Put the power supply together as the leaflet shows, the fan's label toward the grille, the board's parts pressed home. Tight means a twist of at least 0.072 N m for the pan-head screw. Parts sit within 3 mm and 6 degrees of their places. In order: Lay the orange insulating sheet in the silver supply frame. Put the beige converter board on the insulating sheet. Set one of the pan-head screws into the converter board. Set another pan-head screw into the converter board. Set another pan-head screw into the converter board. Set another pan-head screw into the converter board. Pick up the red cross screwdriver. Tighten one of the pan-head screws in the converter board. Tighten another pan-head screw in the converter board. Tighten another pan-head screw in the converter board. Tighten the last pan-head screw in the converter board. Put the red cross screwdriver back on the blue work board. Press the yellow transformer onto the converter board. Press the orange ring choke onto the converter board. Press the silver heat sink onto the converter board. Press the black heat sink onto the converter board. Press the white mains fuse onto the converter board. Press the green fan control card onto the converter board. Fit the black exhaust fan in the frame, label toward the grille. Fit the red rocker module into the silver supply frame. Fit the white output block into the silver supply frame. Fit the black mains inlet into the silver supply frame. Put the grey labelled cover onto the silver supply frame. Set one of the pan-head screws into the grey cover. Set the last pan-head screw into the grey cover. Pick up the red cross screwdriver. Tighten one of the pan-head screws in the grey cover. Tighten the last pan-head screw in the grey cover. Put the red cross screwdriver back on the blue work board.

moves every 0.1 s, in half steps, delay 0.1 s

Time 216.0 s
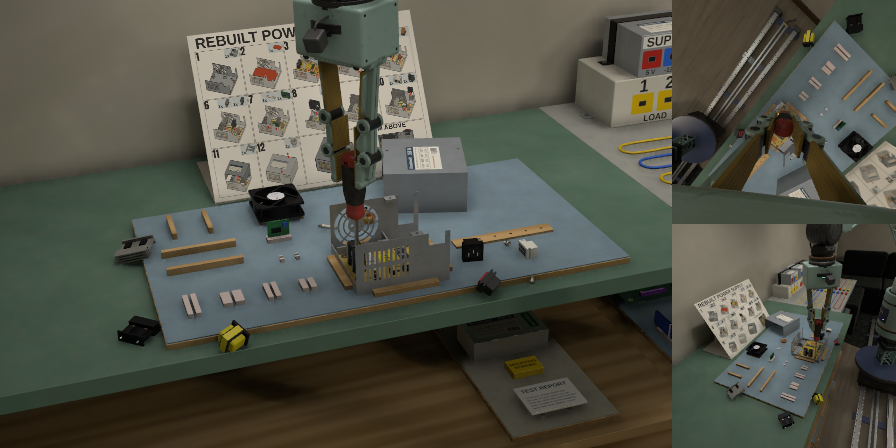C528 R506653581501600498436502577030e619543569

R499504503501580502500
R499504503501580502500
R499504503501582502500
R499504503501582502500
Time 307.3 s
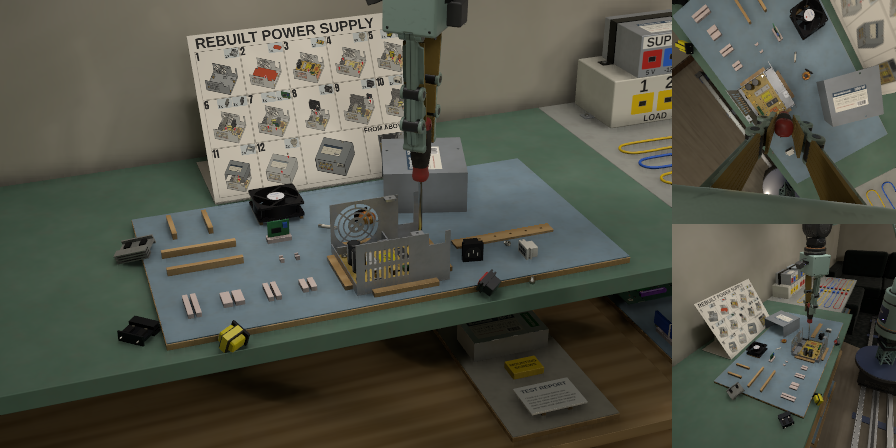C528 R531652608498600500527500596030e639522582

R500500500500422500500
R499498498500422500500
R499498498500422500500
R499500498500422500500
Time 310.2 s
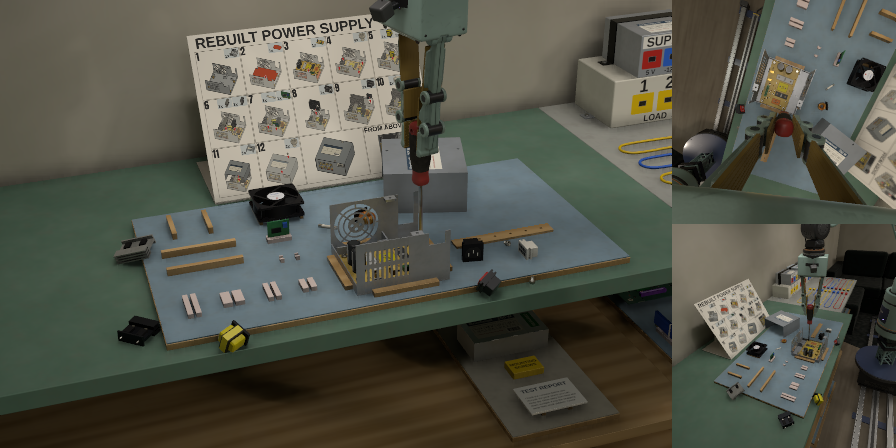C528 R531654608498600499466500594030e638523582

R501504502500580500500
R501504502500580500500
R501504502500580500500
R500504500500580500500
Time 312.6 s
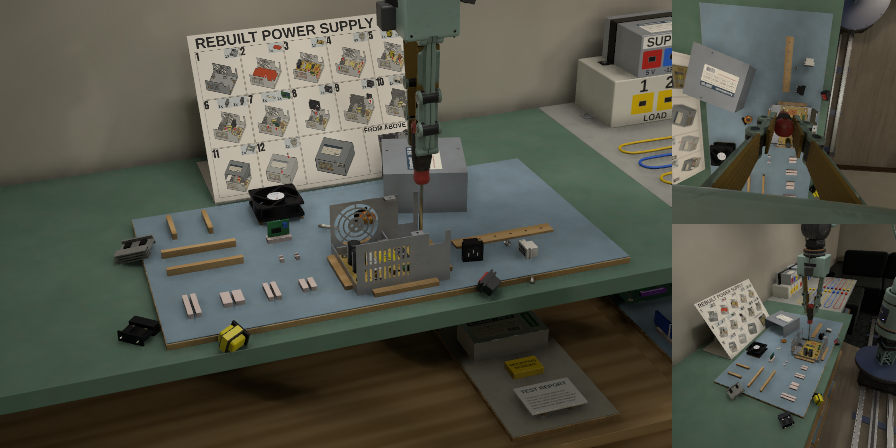C528 R532652608501600501531501405030e637524581

R500498500500424500500
R501500502502420499500
R499498503500420500500
R498500501500420500500
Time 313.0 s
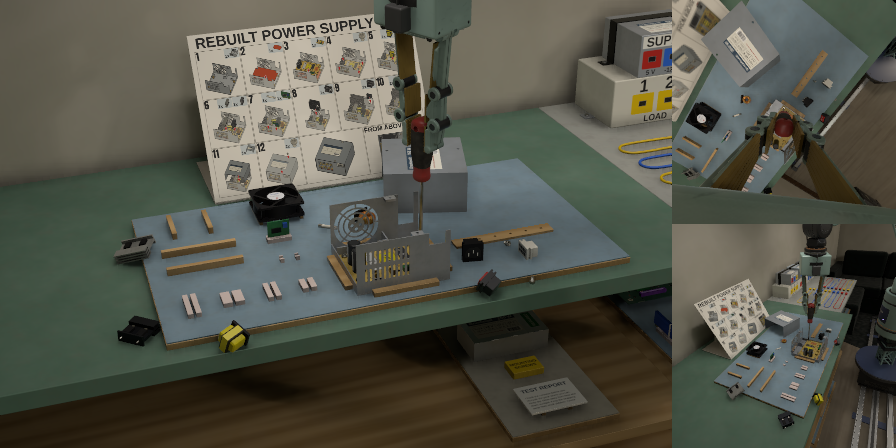C528 R532652608501600502580501440030e638523581

R499500503500420500500
R500500500500420500500
R498498501500422500500
R498498501500424500500
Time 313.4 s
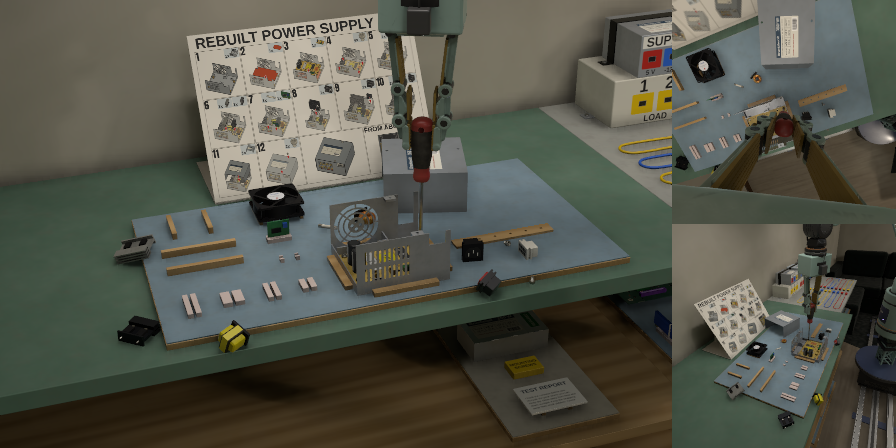C528 R532652608500600502600501496030e638523581

R498498501500422500500
R498500501500422500500
R498500501500424500500
R498500501500424500500
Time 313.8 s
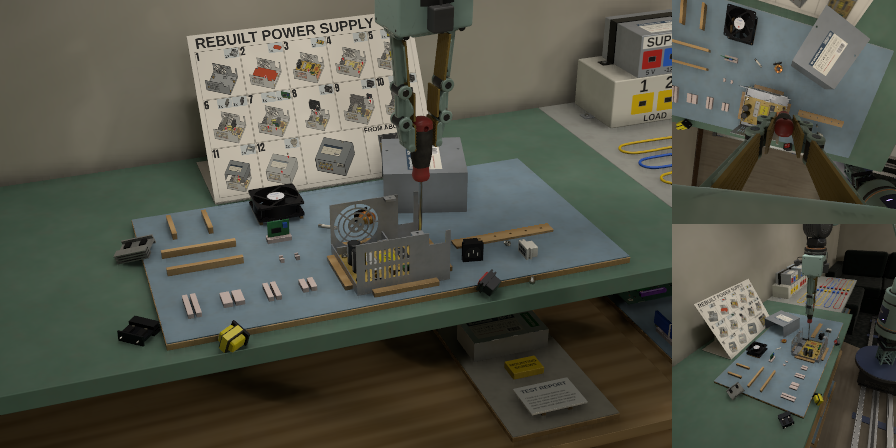C528 R531652609498600502585500553030e639522581

R499498498500422500500
R499498498500422500500
R497500499500424500500
R498500501500422500500
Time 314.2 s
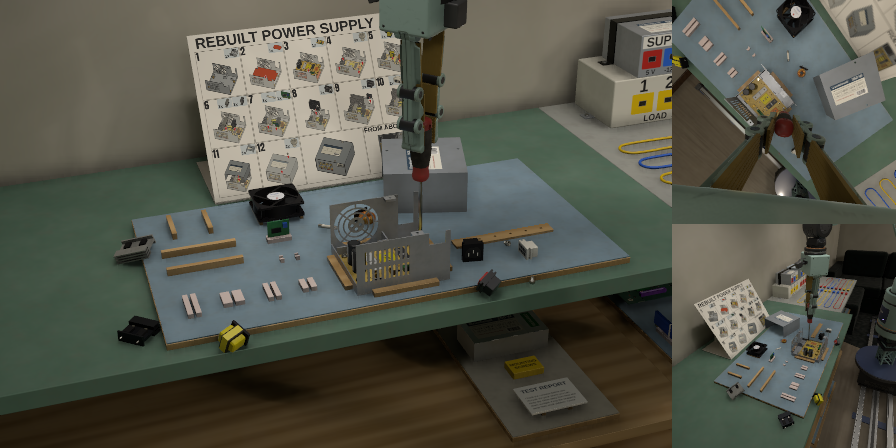C528 R531652608498600501540500591030e639522582

R499500498500422500500
R499500498500424500500
R499504498500438500500
R500512500500470500500
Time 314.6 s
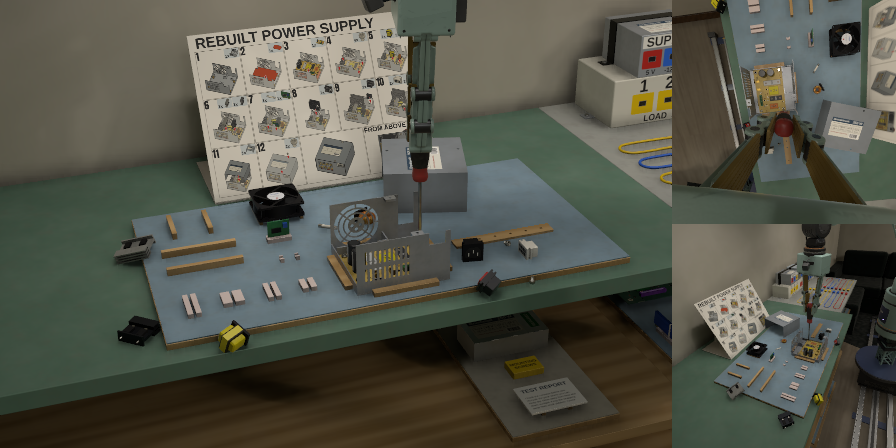C528 R531653608498600499486500599030e638523582

R501514502500492500500
hold
R500504500
hold
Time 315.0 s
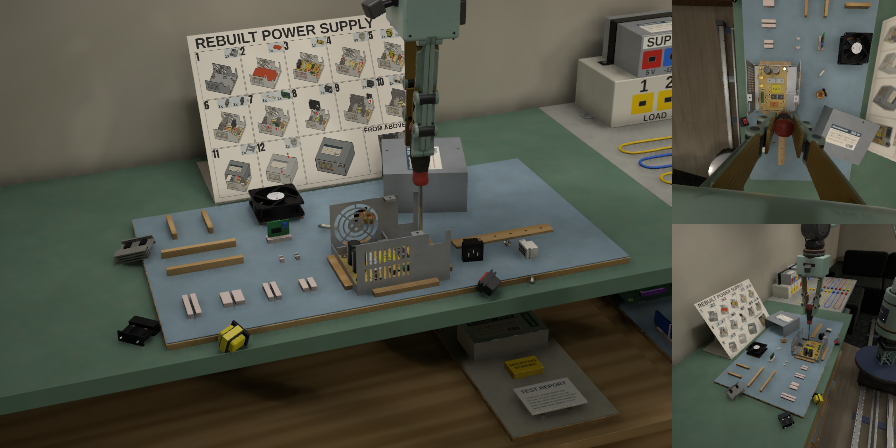C528 R531654608498600499483501598030e638523582

hold
R501504502500530500500
R501504502500558500500
R501504502500568500500
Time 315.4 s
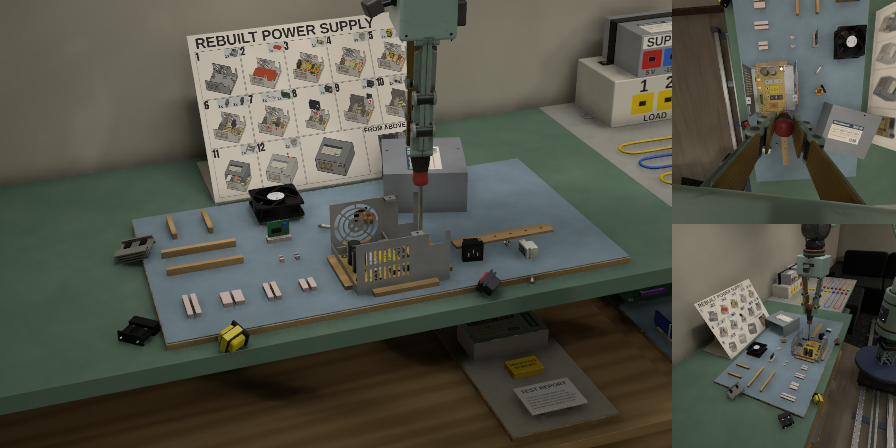C528 R531654608498600500504501600030e638523582

R501504502500566500500
R501504502500550500500
R500504500501532502500
R500504500500524500500
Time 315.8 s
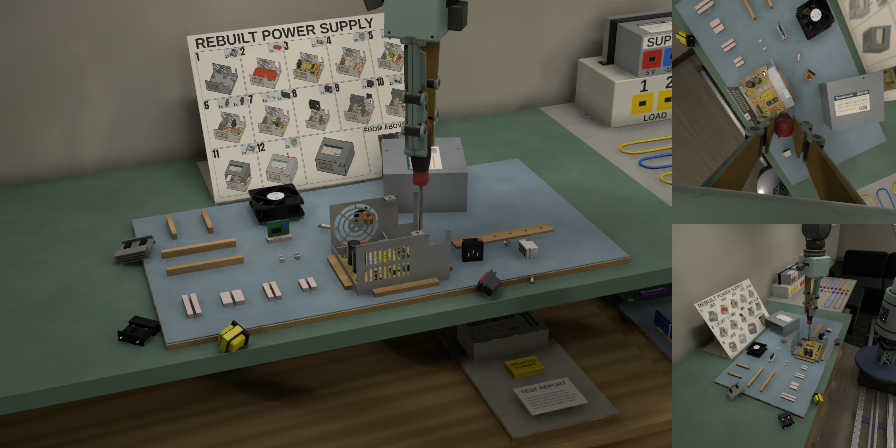C528 R531654609498600500540501592030e638523582

R500504500500524500500
R500504500500524500500
R502504499501526502500
R501504502500542500500
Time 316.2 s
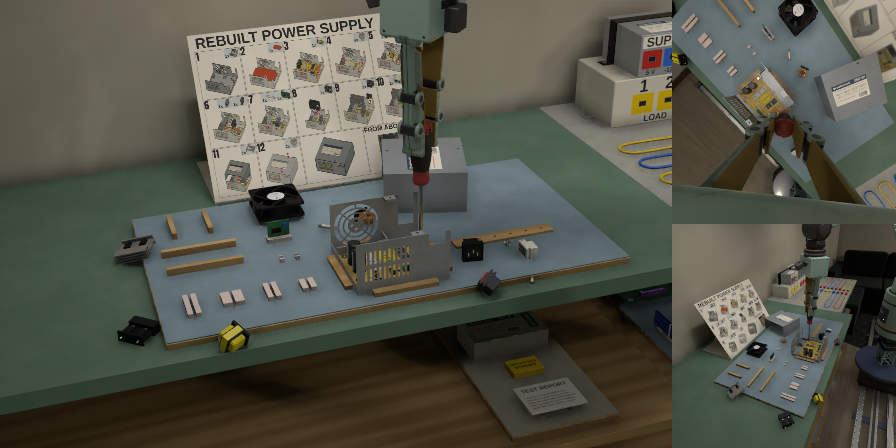C528 R531654609498600501556501583030e638523582

R501504502500556500500
R500500500500494500500
hold
hold
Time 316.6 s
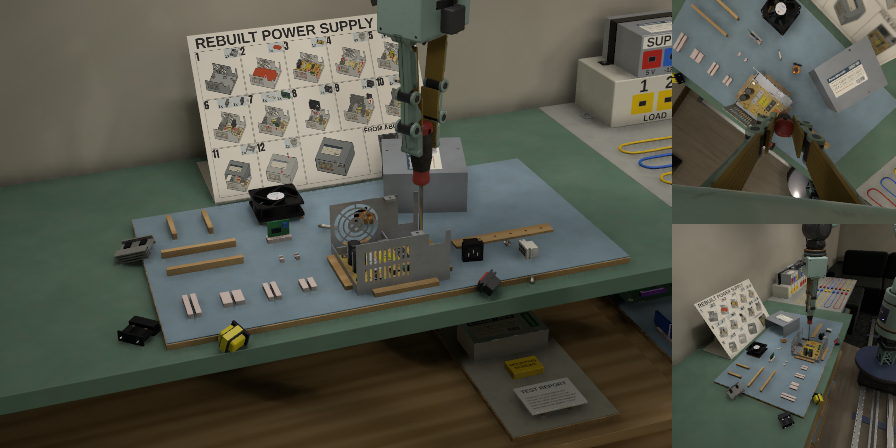C528 R532654609498600501561501579030e638522582

hold
hold
R500502500500516500500
R500504500500530500500
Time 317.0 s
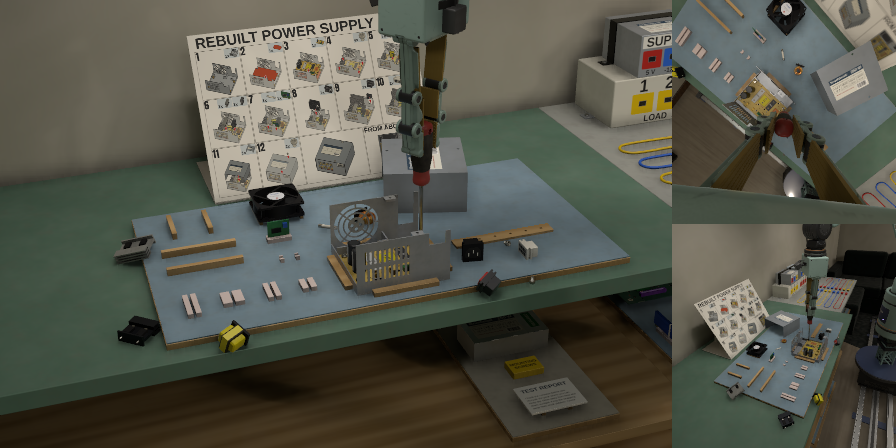C528 R532654609498600501565501576030e638523582

R500504500500522500500
hold
R498504501500502500500
hold
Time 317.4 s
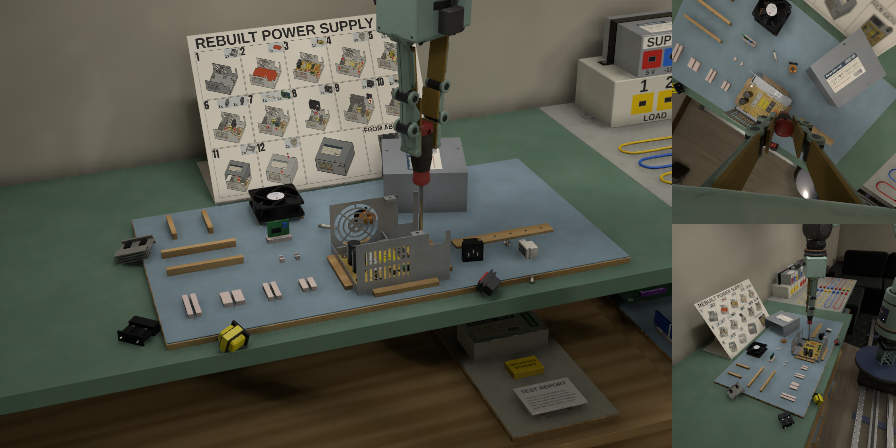C528 R531654609498600501572501569030e638523582

hold
R500504500501506502500
R500504500501512502500
R500504500501510502500
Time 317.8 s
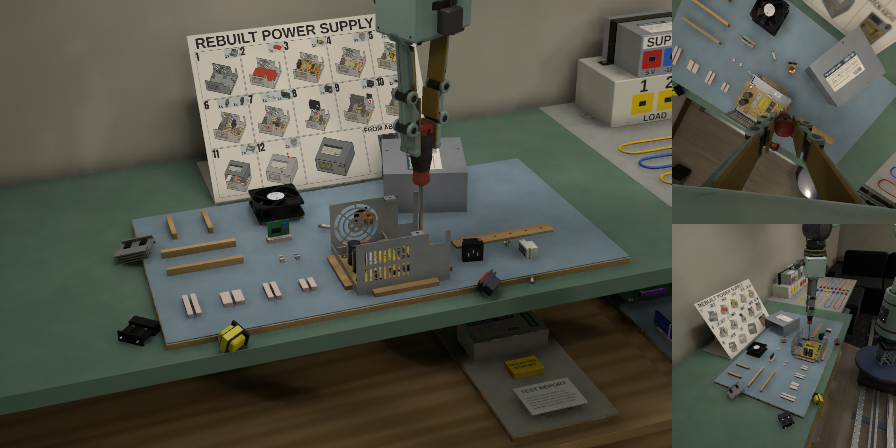C528 R532654609498600501575500566030e638523582

hold
hold
hold
R498504501501506502500
R500504500501512502500
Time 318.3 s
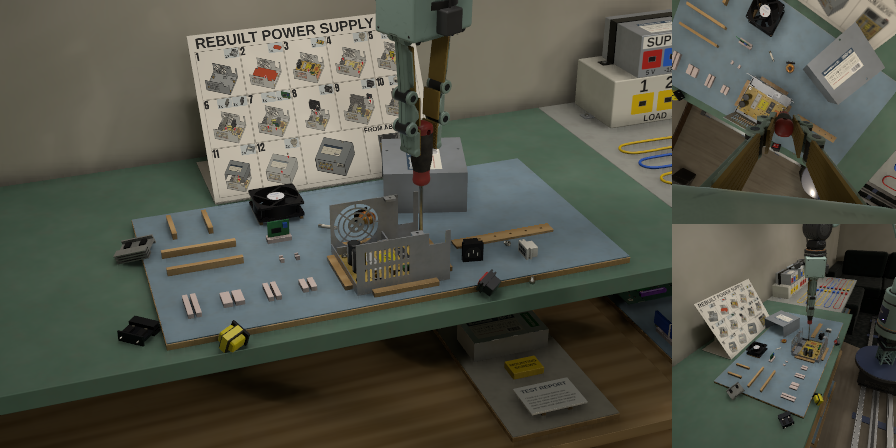C528 R532654609498600501577501564030e638523582

R500504500501510502500
hold
R498504501
hold
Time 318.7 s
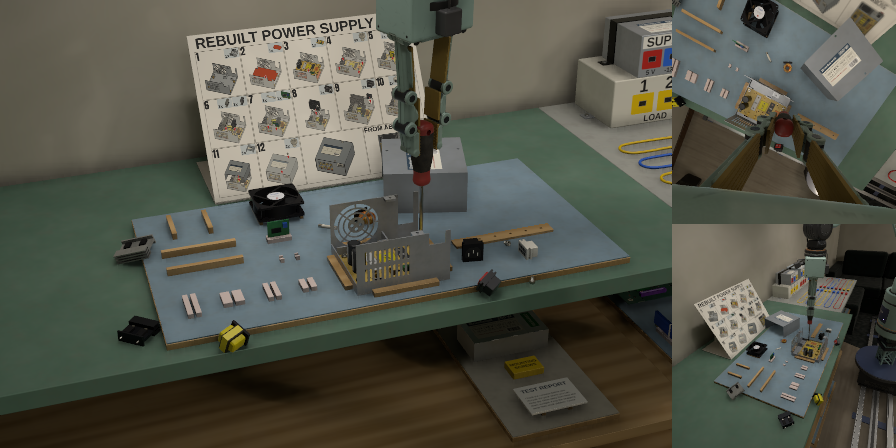C528 R532654609498600501580501560030e638523581

hold
R498504501501506502500
R498504501501512502500
R498504501501510502500
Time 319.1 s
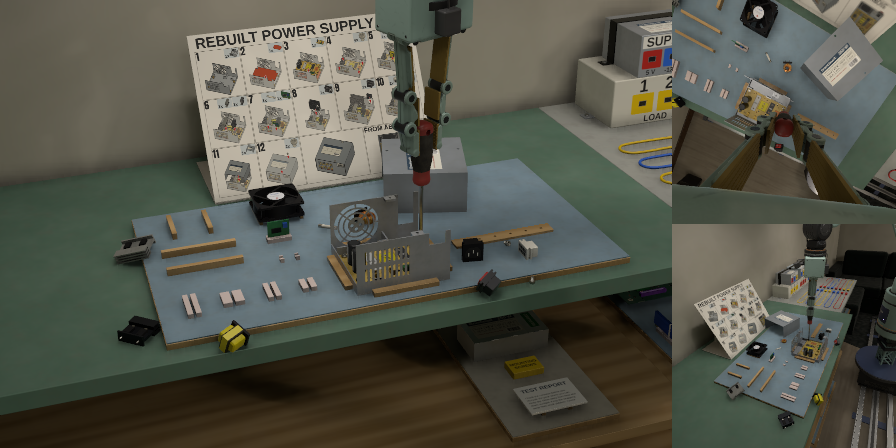C528 R532654609499600501582501557030e638523582

hold
hold
R500504500501508502500
R500504500501512502500
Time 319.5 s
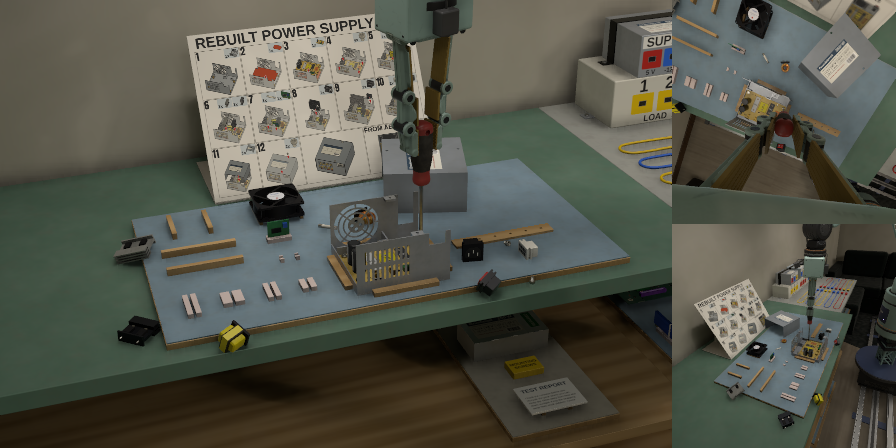C528 R532654609499600501584500554030e638523581

R500504500501508502500
hold
hold
R498504501501532502500
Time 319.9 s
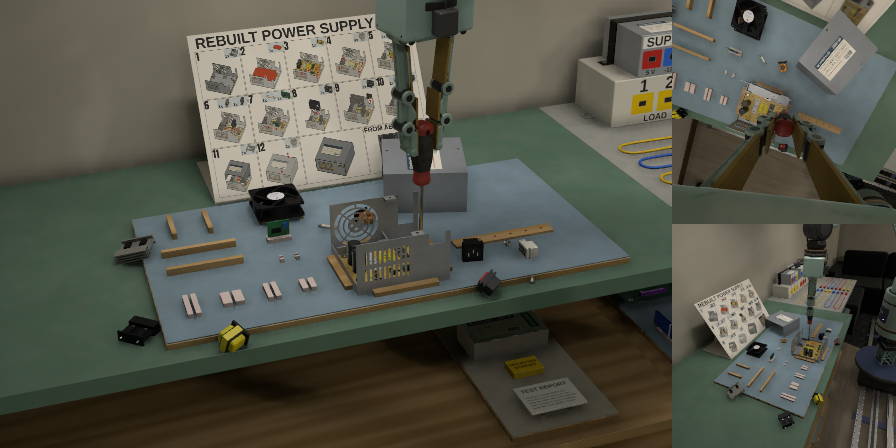C528 R532654609498600502586501550030e638523581

R500504500501562502500
R500504500501570502500
R501504502501570502500
R501506502501572502500
